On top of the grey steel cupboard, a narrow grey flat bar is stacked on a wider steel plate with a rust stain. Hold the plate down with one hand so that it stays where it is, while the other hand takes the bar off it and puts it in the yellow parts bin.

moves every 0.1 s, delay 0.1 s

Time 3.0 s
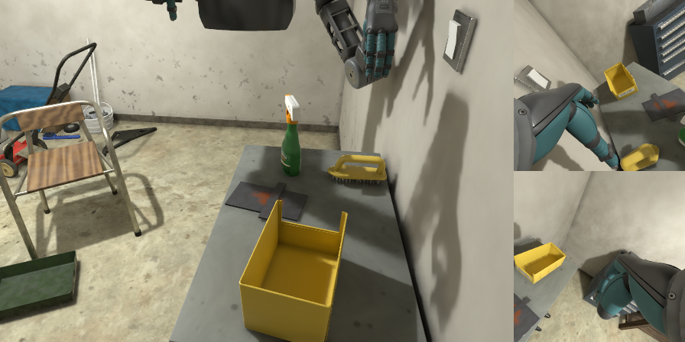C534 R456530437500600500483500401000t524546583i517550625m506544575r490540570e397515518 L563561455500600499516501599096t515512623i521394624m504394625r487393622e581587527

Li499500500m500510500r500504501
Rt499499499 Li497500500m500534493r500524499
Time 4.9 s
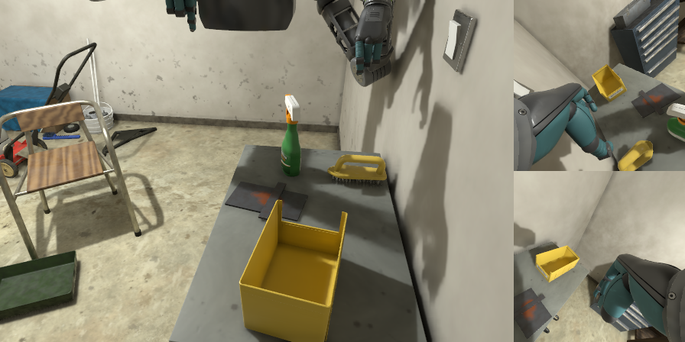C534 R465538445504600497500497400000t521544581i517548625m506544574r490540566e392522520 L558566456503600502535497594037t516492620i516423609m506457574r490460566e587586530

R518542518498485495500 L481523508502517498500t500495499i501504499r500500499e518496512
R521544519499484494500 L488523510502517497500t499504504i500501500r500499500e521491511
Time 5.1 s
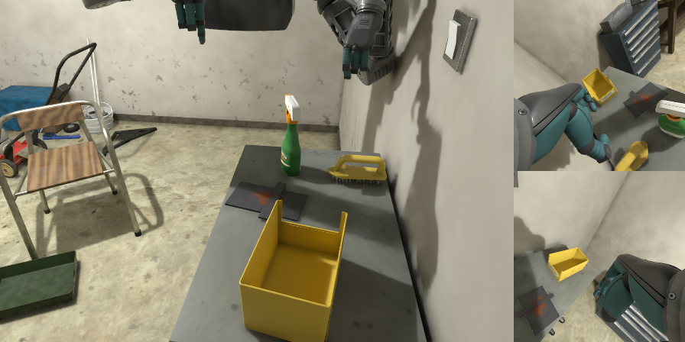C534 R467546448507600496510495401000t521544581i517548625m506544574r490540566e388527521 L552570457504600503546496589029t516485609i516424607m506457574r490460566e590585532

R506496500501502500500 L512496502500498499500t500499499i500502500 B500500500
R498478492501509502500 Lt501492494i501506498m500500497r500500498 B500500500
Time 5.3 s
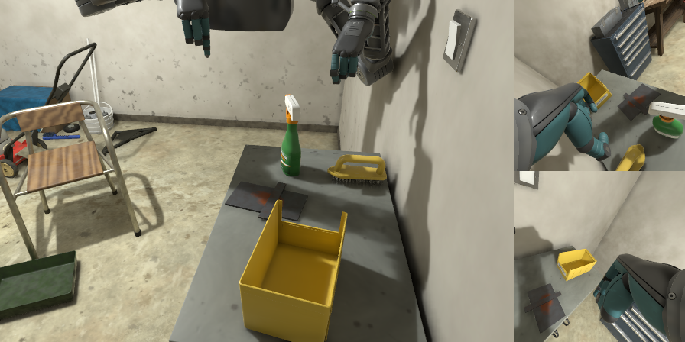C534 R470554451511599496521493402000t521544581i517548625m506544574r490540566e385533523 L549572457504600503550496586028t516484612i517426607m506457574r490460566e591585532

L511499501t501484493i502512496r500500497 B500500500
Lt501485494i502512496m500500497r500500497
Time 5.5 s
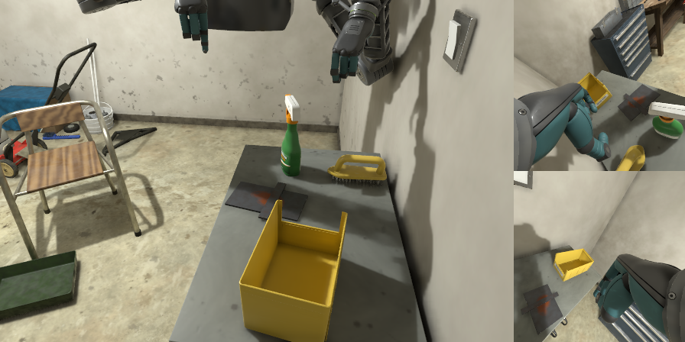C534 R468547449508600495514494401000t521544581i517548625m506544574r490540566e387529521 L549572457503600503550496586025t516482608i517428607m506457574r490459566e591585533

L512499502t501489496i501507498m500500497r500500497
L507499501500500499500t501495499i500502500m500500497r500500497
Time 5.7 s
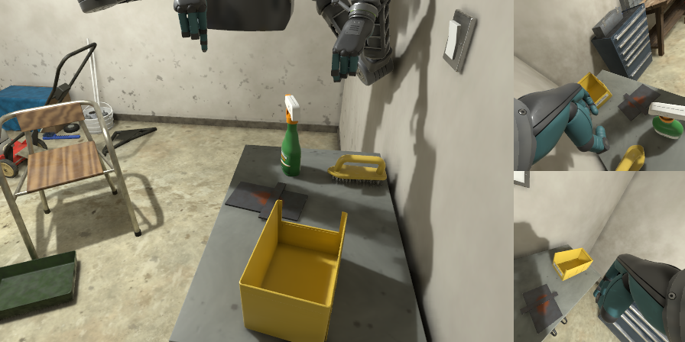C534 R468548449508600496513495401000t521544581i517548625m506544574r490540566e387529522 L549572457503600503550496587010t517471605i518437604m506457571r490459563e591585532

R507500501 L507499501m500500497r500500497
L508499501m500500497r500500497
